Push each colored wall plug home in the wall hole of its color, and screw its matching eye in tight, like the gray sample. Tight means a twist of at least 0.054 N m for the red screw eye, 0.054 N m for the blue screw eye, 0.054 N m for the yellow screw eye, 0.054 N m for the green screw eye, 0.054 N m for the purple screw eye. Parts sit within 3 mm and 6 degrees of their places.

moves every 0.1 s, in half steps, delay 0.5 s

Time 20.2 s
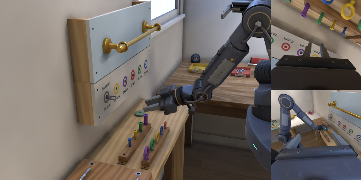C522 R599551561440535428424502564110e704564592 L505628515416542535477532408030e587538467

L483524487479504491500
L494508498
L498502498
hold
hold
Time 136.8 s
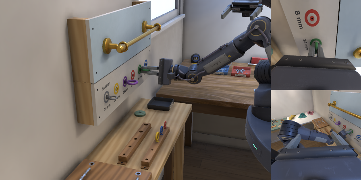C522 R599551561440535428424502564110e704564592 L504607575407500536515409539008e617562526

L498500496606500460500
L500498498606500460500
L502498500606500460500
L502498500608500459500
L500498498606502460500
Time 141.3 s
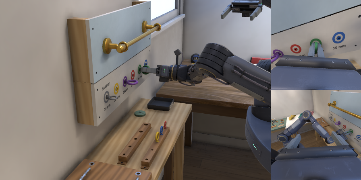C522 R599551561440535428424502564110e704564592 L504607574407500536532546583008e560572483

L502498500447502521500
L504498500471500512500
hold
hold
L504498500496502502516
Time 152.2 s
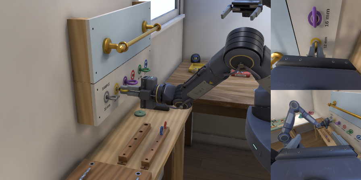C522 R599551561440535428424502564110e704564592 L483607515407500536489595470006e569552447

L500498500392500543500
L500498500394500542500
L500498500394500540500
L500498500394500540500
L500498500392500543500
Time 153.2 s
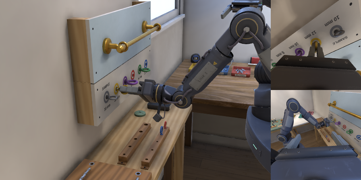C522 R599551561440535428424502564110e704564592 L483607515407500536474432432006e580544474

L500500500394500540500
L500500500394502540500
L500500500392500541539
L500500500394500540500
L500500500408500536500
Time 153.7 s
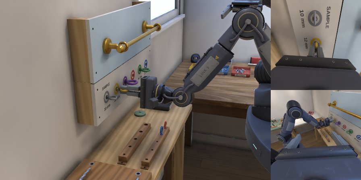C522 R599551561440535428424502564110e704564592 L483607515407500536512406531006e589548498

L500500498479500509500
L502500496561500476500
L502498494600500462500
L502498496608500459500
L502498500606500460500
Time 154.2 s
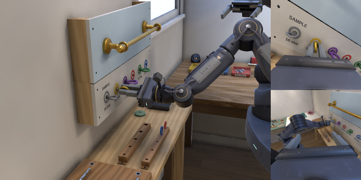C522 R599551561440535428424502564110e704564592 L483607515407500536535477591031e597563520

L502498500608502457500
L502498498608502457500
L500498496606500460500
L500500498606500460500
L502498498604502460500
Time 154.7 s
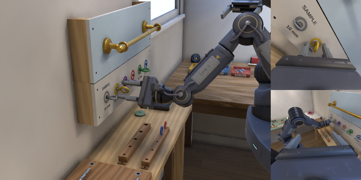C522 R599551561440535428424502564110e704564592 L483607515407500536521419554045e592553507

L502498498606502460500
L502500498604500460500
L502500498606500458500
L502498498606502460500
L502498498606502460500
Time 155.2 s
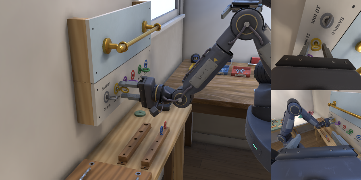C522 R599551561440535428424502564110e704564592 L483607515407500536485409460045e584545485

L502498498608500459500
L502498498608500459500
L502500498606500460500
L502500498606502460500
L502500500606502460500e481526453
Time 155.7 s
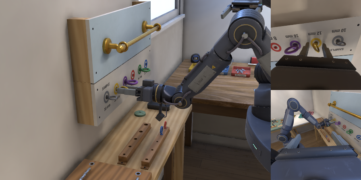C522 R599551561440535428424502564110e704564592 L483607515407500536464501407045e575546463

L502500500608500459500
L502498500606500460500
L500498498604500460500
L500500498606500460500
L502498498608500459500
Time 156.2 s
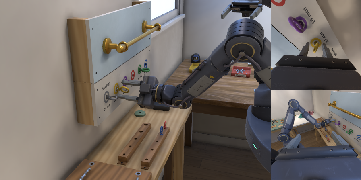C522 R599551561440535428424502564110e704564592 L483607515407500536479582446045e571550451

L502498498606500462500
L502498498606500462500
L502500498608500459460
L502500500606500462460
L502498500598500464460
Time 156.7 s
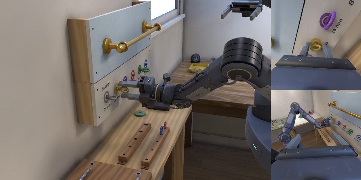C522 R599551561440535428424502564110e704564592 L483607515406501535515591539045e565559438

L502498498561500478500
L502498498525500490500
L502498500504500500466
hold
hold
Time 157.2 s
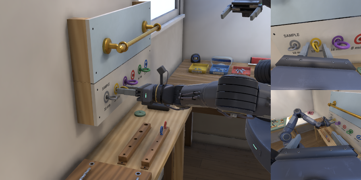C522 R599551561440535428424502564110e704564592 L483607515406500535535510593045e560578425

hold
hold
hold
L502498498455500517500
L502498500412500533500
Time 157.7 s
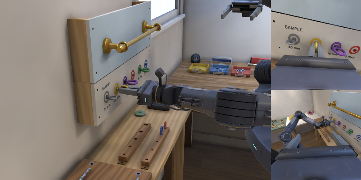C522 R599551561440535428424502564110e704564592 L483607515407500536535489593007e559585422

L502498500396500540500
L502498500394500540500
L502498500392500541500
L502498500394500540500
L502498500394500540500
L502498500392500541500
L502498498394500540500
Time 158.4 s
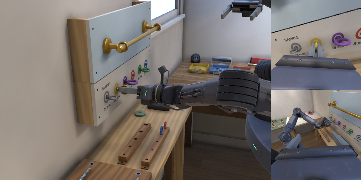C522 R599551561440535428424502564110e704564592 L483607515407500536532542585006e561573428

L502498498394500540500
L502498500392500541500
L502498500394500540500
L502498500394500540500
L502500500394500540500
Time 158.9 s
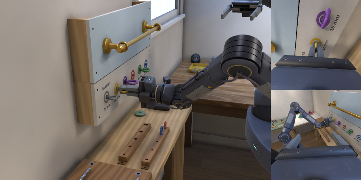C522 R599551561440535428424502564110e704564592 L483607515407500536503600508006e567557441

L502500500392500543500
L502500500392500543500
L502500500394500540500
L502500500394500540500e526488567
L502500500394500540500
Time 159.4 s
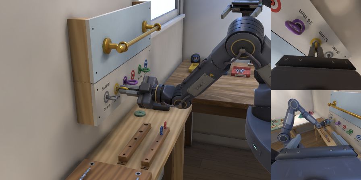C522 R599551561440535428424502564110e704564592 L483607515407500536471558424006e572548455

L502500500394500540500
L502500500394500540500
L502500500396500540500
L502500500396500540500
L502500500392500541500
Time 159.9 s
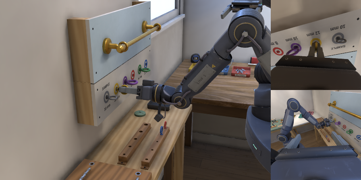C522 R599551561440535428424502564110e704564592 L483607515407500536467458415006e578544471

L502500500394500540500
L502500500394500540500
L502500500396500540500
L502500500392502543539
L502500500394502540500
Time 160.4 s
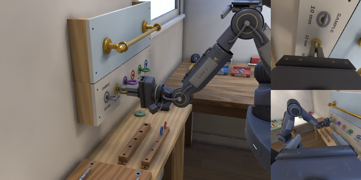C522 R599551561440535428424502564110e704564592 L482607515407500536500400502006e587546494

L502500500410500536500
L502500500482500507500
L502502496559500476500
L500500494602500462500
L500500496606500460500
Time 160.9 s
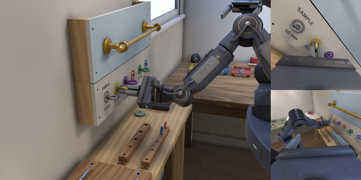C522 R599551561440535428424502564110e704564592 L482607515407500536529443577006e594556512

L500498498606500460500
L502498498604500460500
L502498498608502457500
L502498498606502460500
L502500498606500460500
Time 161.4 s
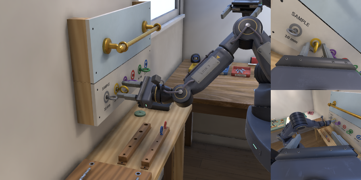C522 R599551561440535428424502564110e704564592 L482607515407500536526432568045e592553507

L502500498608500457500
L502498498608502457500
L502498498606502460500
L502500498604500460500
L500500498606500460500
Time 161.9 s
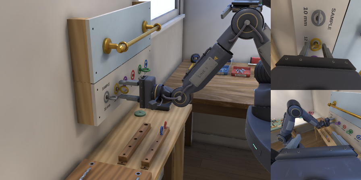C522 R599551561440535428424502564110e704564592 L482607515407500536496401490045e585545489

L502500498606500460500
L502498498608500459500e481514447
L502498498608502459500
L502498500604502460500
L502498498608500459500
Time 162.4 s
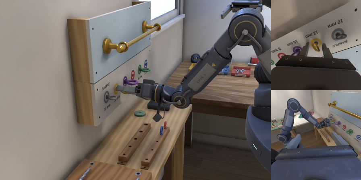C522 R599551561440535428424502564110e704564592 L482607515407500536467461414045e578545470

L502498498606500460500
L502500498606500460500
L502500498606500462500
L502500500608500459500
L500500500606502460500
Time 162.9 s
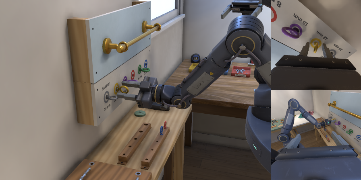C522 R599551561440535428424502564110e704564592 L482607515407500536474568431045e571550452

L502498498606502462500
L502498498606500462500
L502498500608500459500
L502498500608500459460
L502500498606500460460
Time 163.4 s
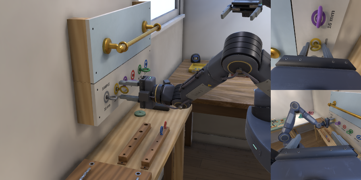C522 R599551561440535428424502564110e704564592 L482607515406500535508597521045e565560438

L502500498598500462460
L502498498561500478500
L502498500524500493500
L502498500504500500466
L502498500
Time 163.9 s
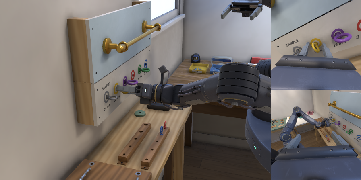C522 R599551561440535428424502564110e704564592 L482607515407500535533539586045e561574427

hold
hold
L502498498455500517500
L502498500412500533500
L502498500392500541500
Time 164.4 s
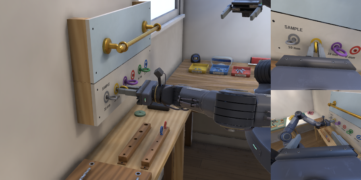C522 R599551561440535428424502564110e704564592 L482607515407500536535489593007e558586422

L502498500394500540500
L502498500394502540500
L502498500394502540500
L502498500394500540500
L502498500394500540500
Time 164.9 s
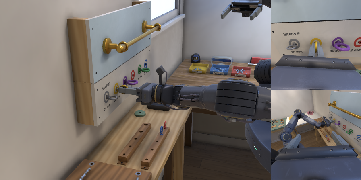C522 R599551561440535428424502564110e704564592 L482607515406500535534532588006e561574428

L502498500394500540500
L502498500394500540500
L502498500396500540500
L502500500394500540500
L502500500392500541500
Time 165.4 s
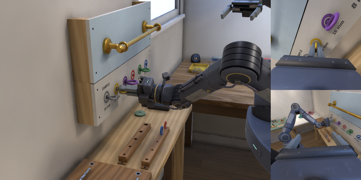C522 R599551561440535428424502564110e704564592 L482607515407500536510596527006e565560438

L502500500392500541500
L502500500392500541500
L502500500394500540500e524482563
L502500500394500540500
L502500500394500540500
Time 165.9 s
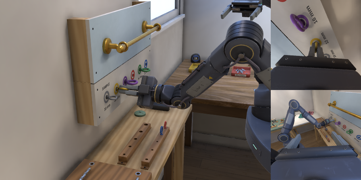C522 R599551561440535428424502564110e704564592 L482607515407500536476574437006e571550452

L502500500394500540500
L502500498396500540500
L502500498394500540500
L502500498392500541500
L500500498394500540500
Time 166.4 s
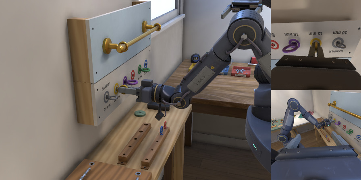C522 R599551561440535428424502564110e704564592 L482607515407500536466467412006e578545471

L500500498394500540500e531522586
L500500498394500542500
L500500498394500542500
L500500498394500540500
L500498498394500540539
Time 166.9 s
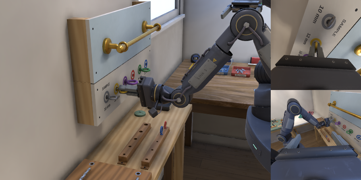C522 R599551561440535428424502564110e704564592 L482607515407500536493402482006e585546489

L502498498394500540500
L502498500410500536500
L502498500482500507500
L502500498561500476500
L500500494602500462500
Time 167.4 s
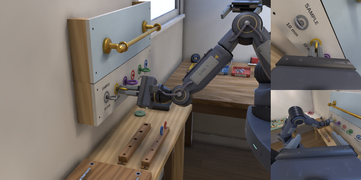C522 R599551561440535428424502564110e704564592 L482607515407500536527435571006e594557513

L500500496606500460500
L502498500606500460500
L502496500608500459500
L502498498606500460500
L502498498604502460500
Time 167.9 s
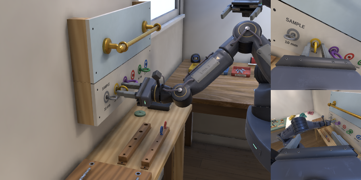C522 R599551561440535428424502564110e704564592 L482607516407500536532458585043e596560516

L502498498606502460500
L502498496608500459500
L502498498606500458500
L502498498606502460500
L500498498604502462500
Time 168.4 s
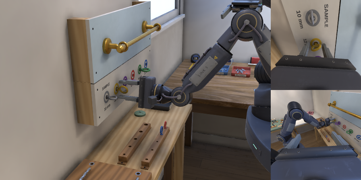C522 R599551561440535428424502564110e704564592 L482607516406500535500400499045e585546490

L500500498604502460500
L502500498606500460500
L502500498606500460500
L502498498606502460500
L502498498606502460500
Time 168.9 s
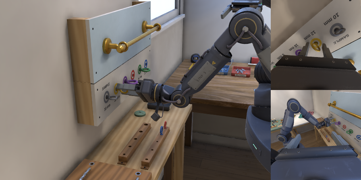C522 R599551561440535428424502564110e704564592 L482607516407500536471443423045e579544474

L502498498608500459500
L502500500604500460500
L502498500606500460500
L502500498606502460500
L502500498606502462500
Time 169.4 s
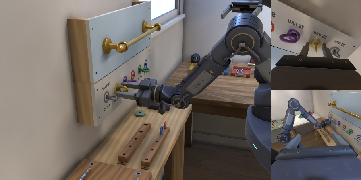C522 R599551561440535428424502564110e704564592 L482607516407500536467541415045e572548458

L502498498608500459500
L502498500608500459500e481548453
L502498500604500460500
L502500498604500460500
L502500498604500462460
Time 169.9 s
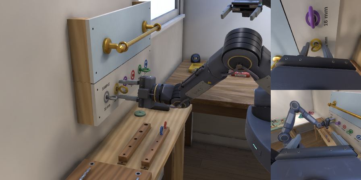C522 R599551561440535428424502564110e704564592 L482607516407500536497600491045e567556443

L502500498608500461460
L500498498600500464460
L500498498563500476500
L502498500524500493500
L504498502504500500469
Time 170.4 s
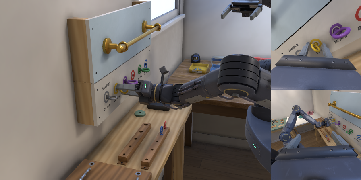C522 R599551561440535428424502564110e704564592 L482607515407501536531549581045e561574428

hold
hold
hold
L502498498455500517500
L502498498412500533500
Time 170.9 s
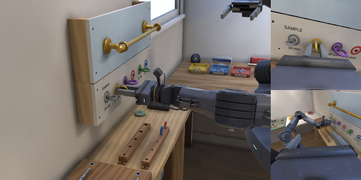C522 R599551561440535428424502564110e704564592 L482607515407500536535489593010e558586422

L502498500394500540500
L502498500394500540500
L502498500392500541500
L502498500394500540500
L502498500396500540500
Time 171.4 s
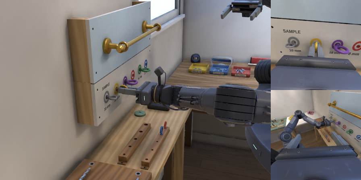C522 R599551561440535428424502564110e704564592 L482607515407500536536512593006e559583423

L502498500396500540500
L502498500394500540500
L502498500392500541500
L502500500394500540500
L502500500394500540500
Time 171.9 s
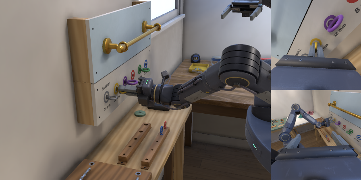C522 R599551561440535428424502564110e704564592 L482607515407500536514592536006e564563436

L502500500394500540500
L502500500396500540500
L502500500394500540500
L502500500394500540500
L502500500394500540500
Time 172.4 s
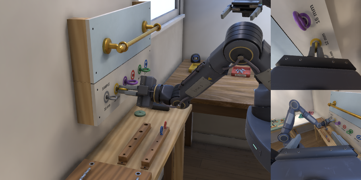C522 R599551561440535428424502564110e704564592 L482607515407500536478580444006e569552450

L502500500394500540500
L502500500392500543500e526494571
L502500498396500540500
L502500498396500540500
L502500498394500540500
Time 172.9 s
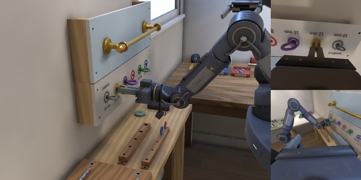C522 R599551561440535428424502564110e704564592 L482607516407500536464488407006e575546464

L502500498394500540500
L502500498396500540500
L502500498396500540500
L502500498392500541500
L502500498394500540500
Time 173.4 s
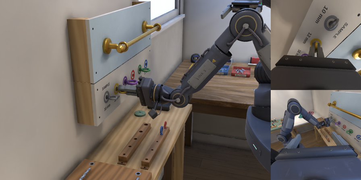C522 R599551561440535428424502564110e704564592 L481607516407500536486408464006e582545482

L502498498394500540539
L502498498394500540500
L502498498408500536500
L502498498482502507500
L502498498559502478500
